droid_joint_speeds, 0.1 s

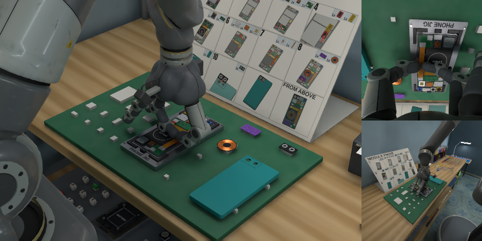R joints 0 35 28 116 -36 42 -61, 501 195 35, -1 1 -100, -8 100 1, 2, tips 0 -15 158, 30 118 163, 0 10 160, -30 118 163. Torso joints 776. Base. Camera -72 -533 692, 52 65 -55, 77 -63 -2

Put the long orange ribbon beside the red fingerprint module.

[0.00, 0.00, 0.00, 0.00, 0.00, 0.00, 0.00, 1.00, 0.000, 0.000, 0.000, 0.000, 0.000, 0.000, 0.000, 0.000, 0.000, 0.000, 0.000, 0.010, 0.000, 0.000, 0.000, 0.00]
